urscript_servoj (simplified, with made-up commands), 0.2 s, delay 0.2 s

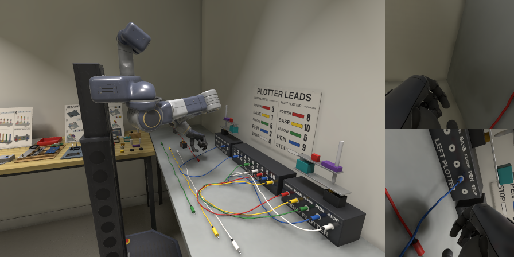R joints -22 93 -115 88 61 -101 92, 393 62 58, 10 -52 -85, 98 17 2, 10, tips 17 29 106, 18 65 108, 7 43 74, -10 40 66, -22 39 59. L joints 99 88 -104 71 79 -24 -37, 407 737 98, 7 64 -76, -100 9 -2, 10, tips 17 -29 107, 18 -65 108, 6 -43 74, -10 -40 66, -22 -39 60. Torso joints 523. Base. Camera 41 -918 486, 28 92 -27, 95 -30 -1
right: servoj([-0.3811, 1.6253, -2.0080, 1.5394, 1.0590, -1.7551, 1.6100])
right: rq_move(228)
right: set_thumb([0.017, 0.029, 0.106])
right: set_index([0.018, 0.065, 0.108])
right: set_middle([0.007, 0.043, 0.074])
right: set_ring([-0.010, 0.040, 0.066])
right: set_little([-0.022, 0.039, 0.059])
left: servoj([1.7330, 1.5336, -1.8074, 1.2382, 1.3793, -0.4158, -0.6497])
left: rq_move(229)
left: set_thumb([0.017, -0.029, 0.107])
left: set_index([0.018, -0.065, 0.108])
left: set_middle([0.006, -0.043, 0.074])
left: set_ring([-0.010, -0.040, 0.066])
left: set_little([-0.022, -0.039, 0.060])
set_torso([0.523])
set_base([0.000, 0.000, 0.0000])

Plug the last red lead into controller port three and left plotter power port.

right: servoj([-0.4873, 1.5552, -2.0150, 1.3625, 1.1181, -1.8563, 1.6607])
right: rq_move(227)
right: set_index([0.018, 0.065, 0.107])
right: set_middle([0.007, 0.044, 0.074])
right: set_little([-0.021, 0.040, 0.059])
left: servoj([1.6079, 1.4234, -1.7923, 0.8910, 1.4927, -0.3597, -0.8208])
left: rq_move(228)
left: set_thumb([0.018, -0.029, 0.107])
left: set_little([-0.021, -0.039, 0.060])
set_torso([0.524])
set_base([0.000, 0.000, 0.0002])
